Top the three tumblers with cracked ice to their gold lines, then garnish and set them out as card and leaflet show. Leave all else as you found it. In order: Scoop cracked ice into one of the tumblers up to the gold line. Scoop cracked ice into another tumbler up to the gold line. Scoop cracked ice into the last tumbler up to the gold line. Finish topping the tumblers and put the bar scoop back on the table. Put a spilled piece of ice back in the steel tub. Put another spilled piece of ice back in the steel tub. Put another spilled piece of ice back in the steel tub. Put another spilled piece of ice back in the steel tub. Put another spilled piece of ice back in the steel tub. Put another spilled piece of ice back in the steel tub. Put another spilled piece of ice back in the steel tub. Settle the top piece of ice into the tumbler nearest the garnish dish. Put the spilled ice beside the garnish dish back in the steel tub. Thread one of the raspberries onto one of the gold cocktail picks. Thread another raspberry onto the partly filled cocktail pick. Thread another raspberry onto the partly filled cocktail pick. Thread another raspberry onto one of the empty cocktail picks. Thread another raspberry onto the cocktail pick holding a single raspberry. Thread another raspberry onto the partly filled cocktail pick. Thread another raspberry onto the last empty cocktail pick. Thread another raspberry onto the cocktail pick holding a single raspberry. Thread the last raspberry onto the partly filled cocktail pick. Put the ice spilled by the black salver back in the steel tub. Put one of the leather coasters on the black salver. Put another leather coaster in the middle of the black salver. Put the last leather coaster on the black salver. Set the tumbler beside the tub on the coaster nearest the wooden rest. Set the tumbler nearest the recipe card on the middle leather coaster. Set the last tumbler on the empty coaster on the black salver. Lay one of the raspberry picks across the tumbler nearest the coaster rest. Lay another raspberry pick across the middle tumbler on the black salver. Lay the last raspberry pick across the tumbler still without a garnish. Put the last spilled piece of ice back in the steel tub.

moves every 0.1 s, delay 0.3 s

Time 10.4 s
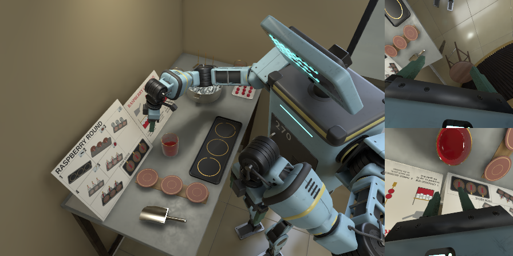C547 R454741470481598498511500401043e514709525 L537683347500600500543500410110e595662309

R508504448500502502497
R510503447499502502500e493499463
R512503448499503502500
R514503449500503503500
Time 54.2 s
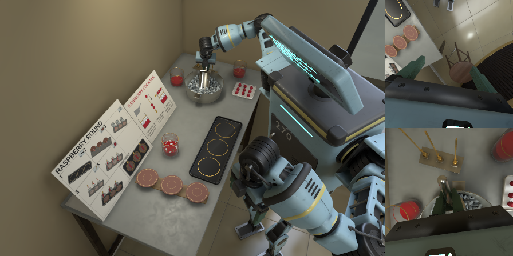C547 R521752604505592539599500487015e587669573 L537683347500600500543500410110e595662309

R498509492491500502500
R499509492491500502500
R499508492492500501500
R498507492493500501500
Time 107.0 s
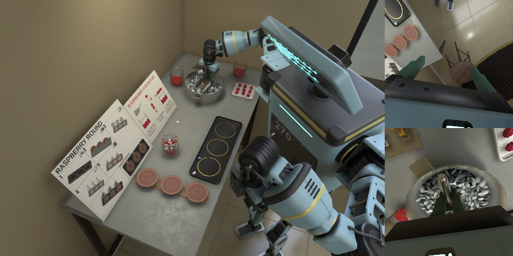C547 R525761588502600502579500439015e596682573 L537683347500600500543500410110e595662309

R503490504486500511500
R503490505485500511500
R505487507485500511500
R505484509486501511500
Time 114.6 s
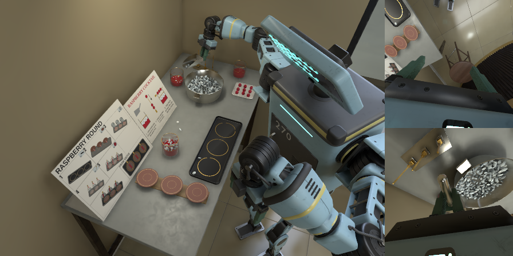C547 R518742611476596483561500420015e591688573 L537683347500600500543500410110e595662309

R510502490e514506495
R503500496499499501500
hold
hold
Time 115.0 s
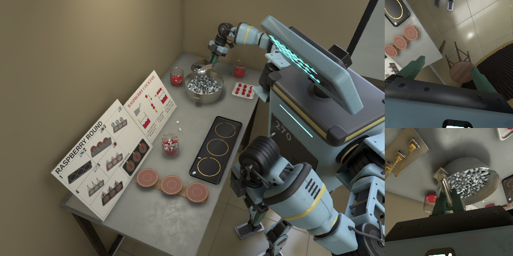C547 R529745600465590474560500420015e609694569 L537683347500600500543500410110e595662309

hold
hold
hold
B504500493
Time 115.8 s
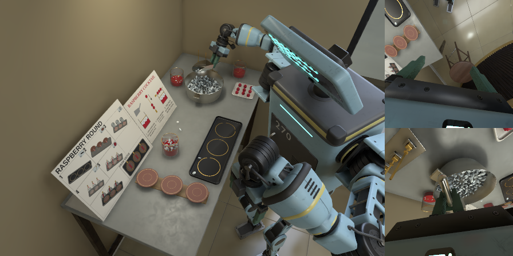C547 R530745600465590473561500420015e611695568 L536683347500600500543500410110e593662309

B533500448
B525500461
B513500479
hold
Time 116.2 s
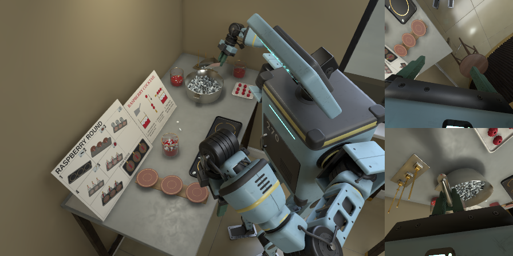C547 R542745604461590479548500412015e618695562 L511684354500600500529500404110e563662308

hold
hold
R500500500
hold
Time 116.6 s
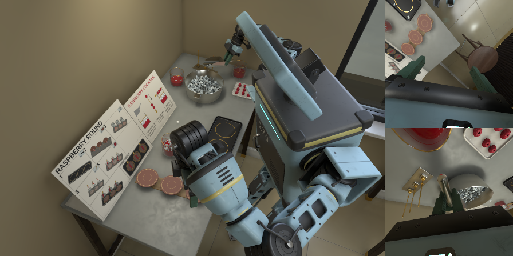C547 R549745607460590482541500409015e621695558 L498684359500600500522500402110e547662309

hold
hold
hold
R498499500500497500500
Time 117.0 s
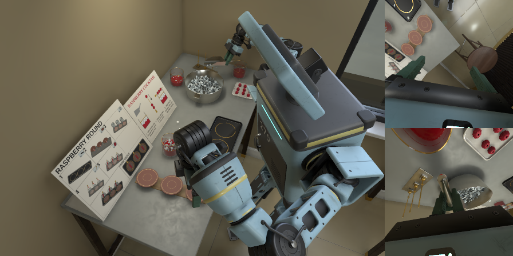C547 R550745607460590482542500409015e621695558 L500683359500600500522500402110e547662309

R496498499501493499500
R494497499502488498500
R493497499502484497500
R491497499502483497500
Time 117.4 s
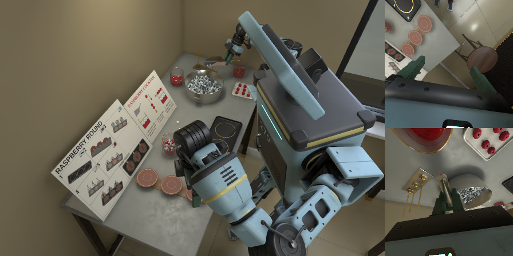C547 R550745607460590481543500410015e621695559 L500683359500600500522500402110e547662309

R491497499503483497500
R491496499503482497500e482496509
R491496500503482498500
R491496500503483498500
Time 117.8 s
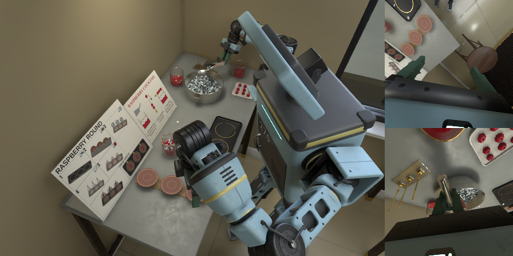C547 R547744606468592476559500420015e614692562 L500683359500600500522500402110e547662309

R492497500503483498500
R491496500503482498500
R491496500504482498500
R491496500504482499500e486497504
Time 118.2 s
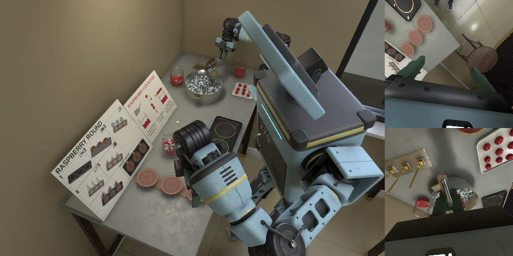C547 R542742606480594473581500441015e607689566 L500683359500600500522500402110e547662309

R491496500504483500500e487499504
R490496500504483500500e487497504
R491496501504482499500e486496504
R491497501504482499500
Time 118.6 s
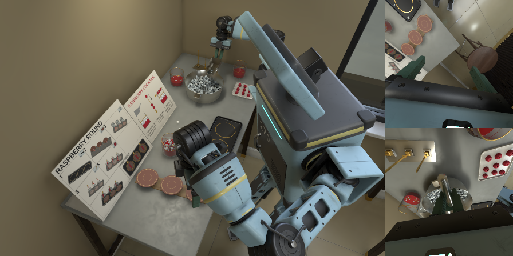C547 R539741606490596473593500463015e600687568 L500683359500600500522500402110e547662309

R490497500504483500500
R489495499505485500500
R487492498507487501500
R484488495512492501500
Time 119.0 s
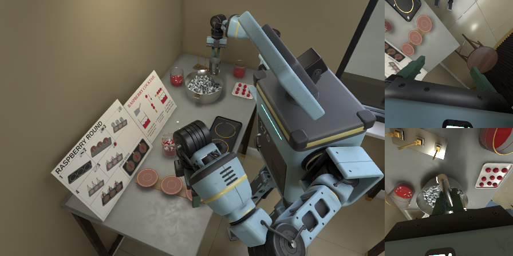C547 R535740606498597477599500489015e594685570 L500683359500600500522500402110e547662309

R482484492516497502500
R481482490517499502500e506497499
R481481489517500502500e502498500
R480481490517501502500e499496500
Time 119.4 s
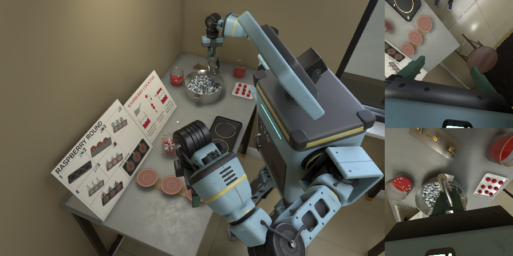C547 R528736605501600490599500512015e592683570 L500683359500600500522500402110e547662309

R481482491516500502500e495495501
R484485492513500502500
R489489495509500501500
R495495498504500500500
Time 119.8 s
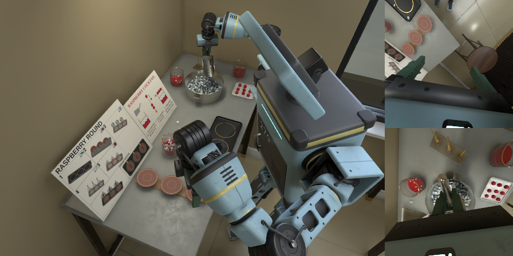C547 R520729601498599514599500513015e594681570 L500683359500600500522500402110e547662309

hold
R501500500500500500500
hold
hold
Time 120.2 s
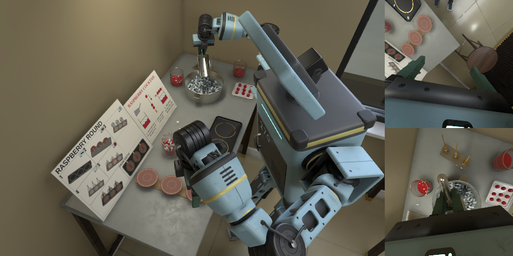C547 R514723598496595531599500513015e592679570 L500683359500600500522500402110e547662309

hold
R499501498499497500500
R499502497499493500500
R499502495498488500500
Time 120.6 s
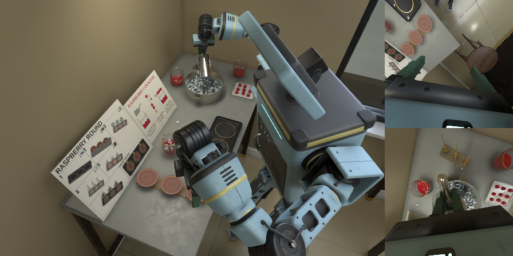C547 R514723598496595531599500513015e592679570 L500683359500600500522500402110e547662309

R498503492497483499500
R498504491496482499500
R497504492496482499500e504504499
R498503492497481499500e503505499
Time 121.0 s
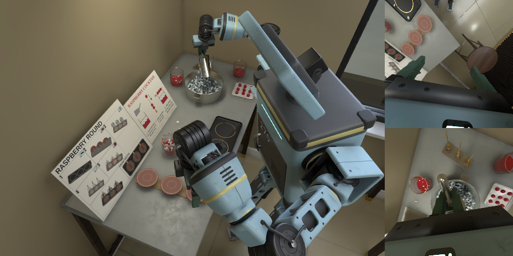C547 R514724597493595529597500523015e593679570 L500683359500600500522500402110e547662309

R498503491497481499500
R498503491497482499500
R499504491497482498500
R499504492497482497500
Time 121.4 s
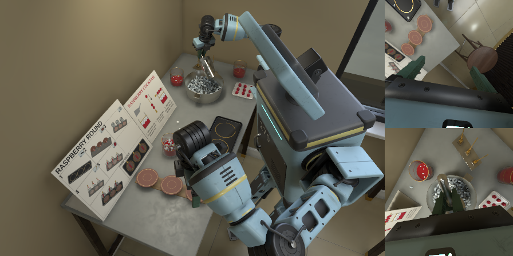C547 R513725594489597522589500547015e595681570 L500683359500600500522500402110e547662309

R499504492497482498500
R498503491497482498500e497503501
R499503492498481497500e496504501
R499503492498481497500
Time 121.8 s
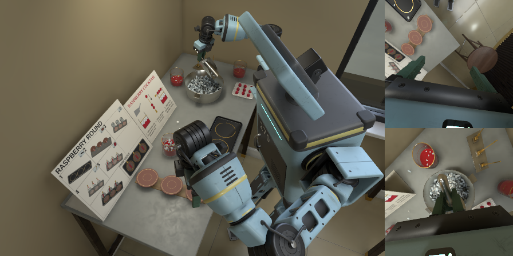C547 R512727589486598514569500572015e595680570 L500683359500600500522500402110e547662309

R499504492498482497500
R499503492498482497500
R500504492499482497500
R500504492499482497500
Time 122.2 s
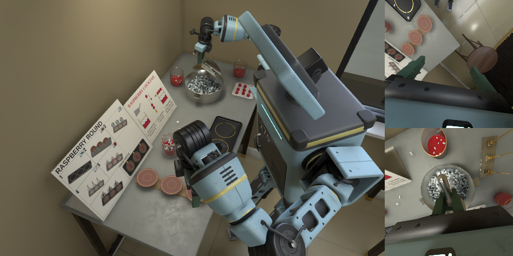C547 R512729586488599506546500589015e594681570 L500684359500600500522500402110e547662309

R500503492499482496500
R500503493500482496500e493502501
R499503492500481497500
R499503492500481497500
